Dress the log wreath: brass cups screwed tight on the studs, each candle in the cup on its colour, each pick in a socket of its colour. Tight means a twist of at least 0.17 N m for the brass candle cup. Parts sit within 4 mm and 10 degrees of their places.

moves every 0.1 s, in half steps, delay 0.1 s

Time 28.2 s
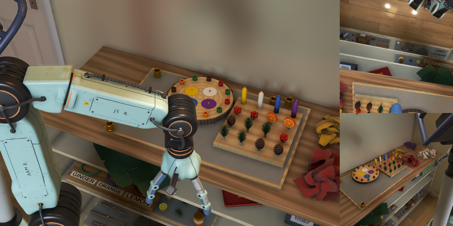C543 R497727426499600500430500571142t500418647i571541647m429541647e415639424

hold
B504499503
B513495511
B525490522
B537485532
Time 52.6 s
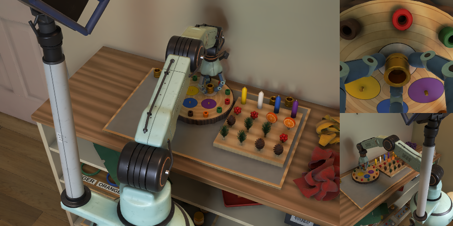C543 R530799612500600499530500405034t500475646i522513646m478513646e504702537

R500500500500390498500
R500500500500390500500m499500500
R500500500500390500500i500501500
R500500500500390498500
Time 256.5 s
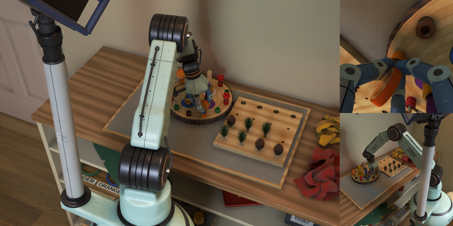C543 R521796576523596482513515598001t500488646i506503643m495506644e493676525

hold
Rt500509495i494496496m506493496
Rt500511494i493496495m507492494
Rt500508496i494496496m506494496
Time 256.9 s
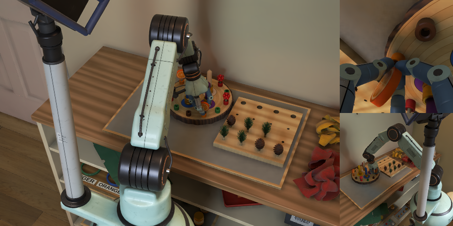C543 R521797576523596483513514598001t500488646i505503643m495506643e493677526

Rt500503499i498499499m502498499
R500500500t500499500i501501500m499501500
Rt500497500i503502501m497502501
Rt500495500i505503501m495502501
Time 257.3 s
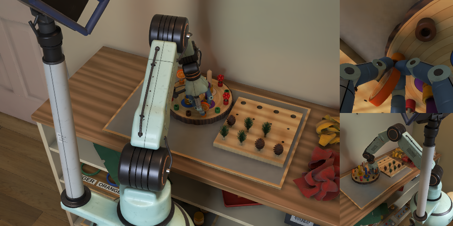C543 R521797576523596483513515598002t500487647i506503643m495506643e493677526

R500500500500500502500t500489500i514508503m486506503
R502500498501502504500i517510503m486505502
R504500499505504507500t500494500i519511504m490504502
R504500499511506510500i519511505m495501501
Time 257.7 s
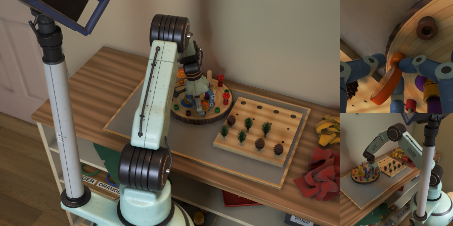C543 R521797576521596483514514598021t500477646i511507642m484511645e493676525

R506496499514508514500i504502502
R507494497514510516500i497498500
R506492499516510517500m499500500
R506488499516510517500i496498500
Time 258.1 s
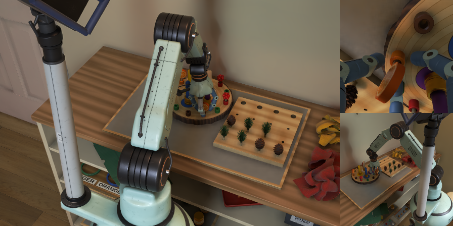C543 R522797575511599491518507598035t500475647i525514647m480512646e497673522

R504482499512508514500
R502478498509506509500
R500478498
R500480500
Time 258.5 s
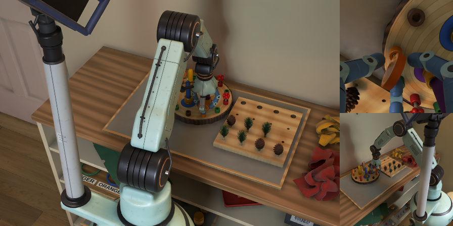C543 R522792575500600500524500597033t500475647i521512647m479512646e500670518

R500490500
hold
hold
R500500498t500505500i495497500m504498500
R499500496
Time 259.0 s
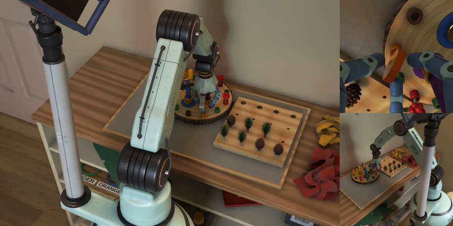C543 R522790575500600500524500597033t500475647i521512647m479512646e499668516

Rt500505500i495497500
Rt500505500i495497500m504498500
Rt500505500i495497500m504498500
Rt500505500i495497499m504498500
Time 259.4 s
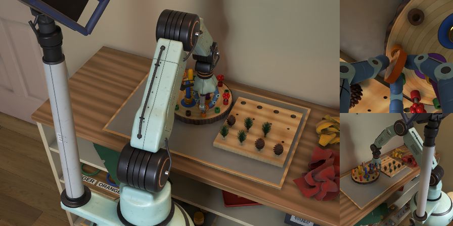C543 R522790575500600500524500597022t500481647i516509647m483510646e499668516

Rt500505500i495497499m504498500
Rt500501500i499499500m504497500
Rt500499500m504497500
Rm504497500
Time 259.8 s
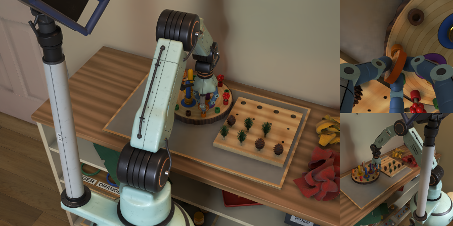C543 R522790575500600500524500597013t500485647i512507647m488508647e499668516

R500498502m505496500
R500496502m505496500
R498496502m503497499
R497498504t500508497i492495496m506495495
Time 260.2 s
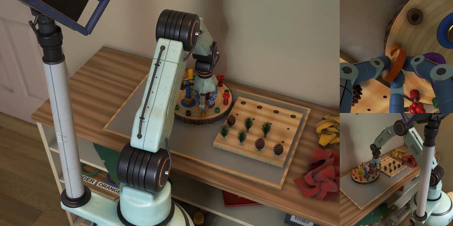C543 R522790575500600500524500597011t500483647i512507647m492506648e499668516

R500506502t500514493i485491491m512492490
R500512500t500518491i482489488m516489488
R500514500i486490490m514489489
R500516500i486490490m513489490
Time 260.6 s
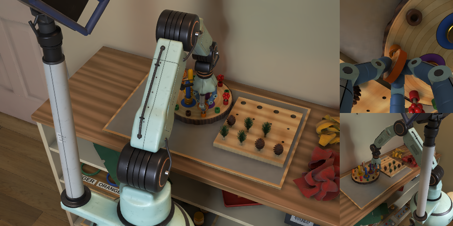C543 R522791575500600500524500597004t500486646i506505644m495505645e499668516

R500512500t500515492m515489489
hold
hold
Rt500508496i493495495m507494495
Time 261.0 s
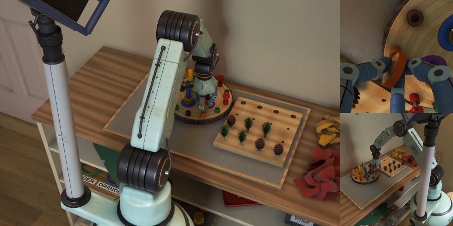C543 R522792576500600500524500597003t500486646i506505644m496505645e499669517

Rt500501500i499500500m500499500
Rt500498500i502501500m498501500
Rt500496500i503502500m496502500
Rt500490499i510505500m488506500
Rt500483499i515508501m479510500
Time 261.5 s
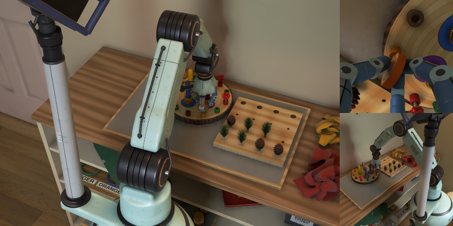C543 R522793575500600500524500597009t500483647i508507645m493506645e499669517

Rt500489500i514507501m483508501
Rt500496500i510504501
Ri505502501m497501501
Rm499500501
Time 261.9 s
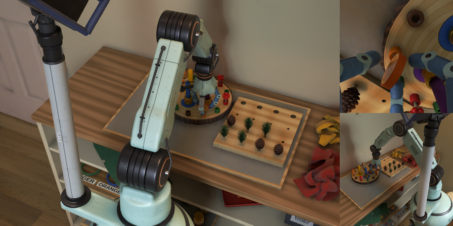C543 R522793575500600500524500597042t500469646i523514646m475515646e499669517

hold
R500498500i501500500
R500484500
R500462500
R509448491500502502500
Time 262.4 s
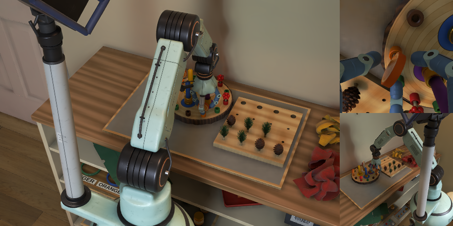C543 R522791575500600500524500597043t500470646i525515646m474515647e499668517

R530440474500508502500
R554454454500516500500
R571480438500522500500
R578500431500524500500
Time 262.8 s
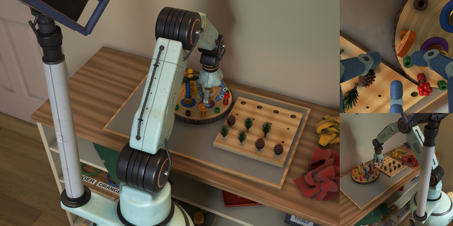C543 R528780570500600500531500595043t500470646i526515646m474515647e500662509

R582506430498526500500
R582508428498526500500
R582508428498528500500
R582506428500528498500
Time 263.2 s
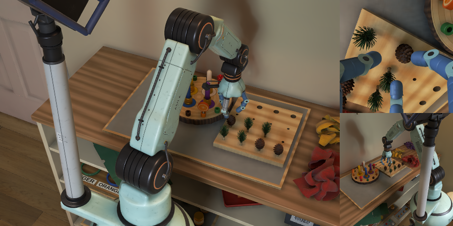C543 R543780557499600500546500589043t500470646i526515646m474515647e507660502

R582506428500526498500
R582506428498526500500
R580508430498526500500
R580514432498526498500
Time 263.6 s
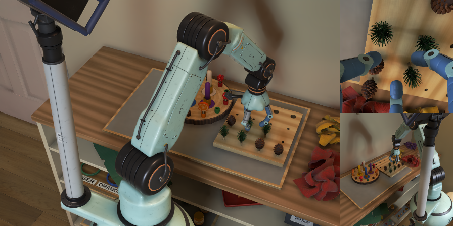C543 R562782541500600501563500577043t500470646i526515646m474515647e516661496

R580518430500526498500
R566532442500520500500
R542550462498512500500
R519556483498506498500
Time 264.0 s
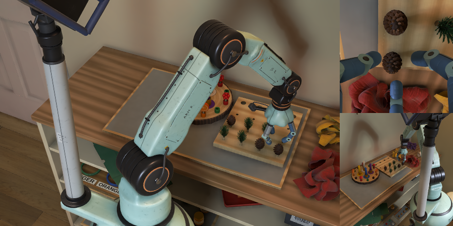C543 R580787524499600501578500562043t500470646i526515646m474515647e526665492

R507550495
R500532500
R498514502500500500500
hold
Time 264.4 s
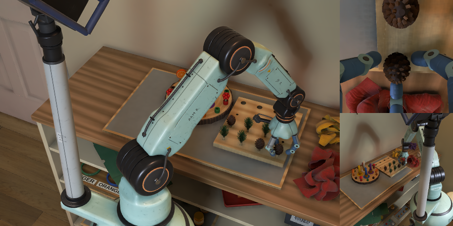C543 R583797522500600500580500560043t500470646i526515646m474515647e531670494

R500500500
hold
R500500500t500504500i496498500m504497500
R498500502
Rt500504500m504497500
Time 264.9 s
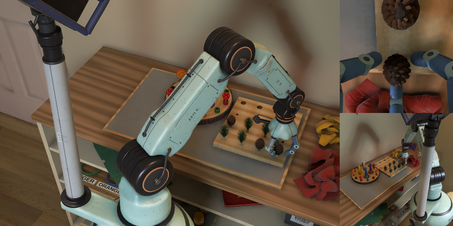C543 R583797522500600500580500560040t500472646i524514646m476514647e531671494

Rt500504500i496498500m504498500
Rt500504500i496498500m504498500
Rt500504500i496498500m504498500
Rt500504500i496498500m504498500
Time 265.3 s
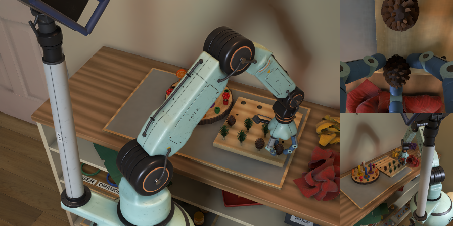C543 R583797522500600500580500560030t500477646i520512646m480511647e531670494

Rt500499500i499499499m502499499
R500488500t500504498i494496497m507496497
R500470500t500508496i489493494m511493494
R495448505500498500500t500511495i487493493m513492493
R485428516500496500500t500510496i487493494
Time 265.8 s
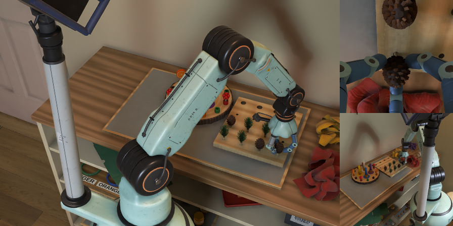C543 R583794522500600500580500560026t500478646i518510646m482510646e530669493

R469424531500490500500i488494495
R449434551500484500500
R435448567500480502500
R428462574500478502500
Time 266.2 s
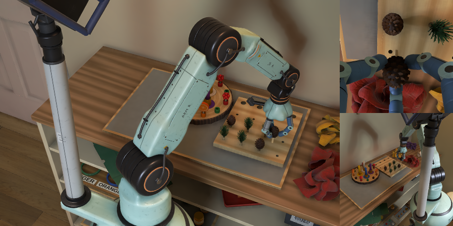C543 R578780527500600500576500564025t500478646i518510646m482510646e520661492

R425472575500476500500
R425476577500476500500
R425478577500476502500
R425478577502476502500
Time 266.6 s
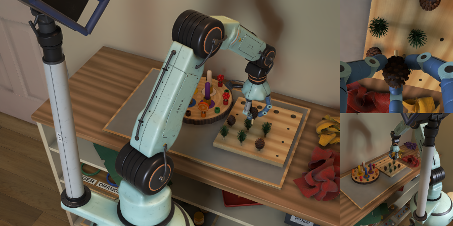C543 R560772545500600499563500578025t500479646i518510646m482510646e510658496

R425480575502476502500
R425480575500476500500
R425480577500476500500
R425478577502478500500
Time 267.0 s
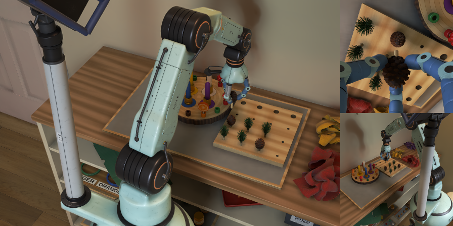C543 R543767562500600499547500588025t500479646i518510646m482510646e503658501

R425478575502478502500
R425478575500478502500
R425480575500480502500i489493494
R425480577502480500500
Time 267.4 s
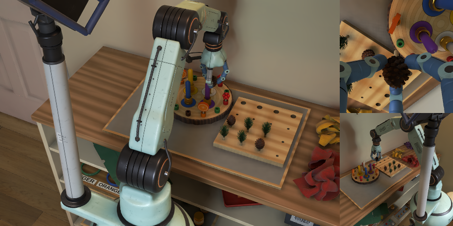C543 R527762579500600499532501595025t500479646i518510646m482510646e497660508

R425480577502480500500
R425478577502482500500
R425488577502482502500
R425504575500482502500
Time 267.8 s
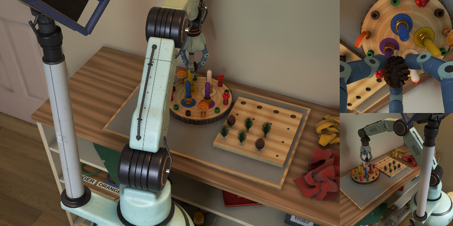C543 R511758596500600500517500598025t500478646i518510646m482510646e491666516

R432530568500486500500
R442560558502488500500
R459582542502492500500
R476594526502496500500
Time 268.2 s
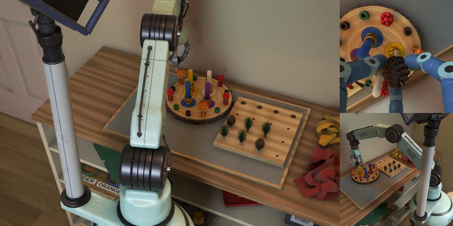C543 R496764611500600499506501600025t500478646i518510646m482510646e486678528

R490588513502498500500
R495570503
R498542502
R500516500
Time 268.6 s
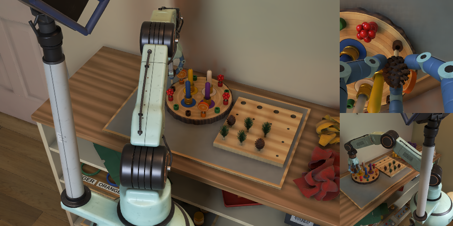C543 R492781614500600499504501600025t500478646i518510646m482510646e484687534

hold
hold
hold
R502506502t500510496i489493495m511492494
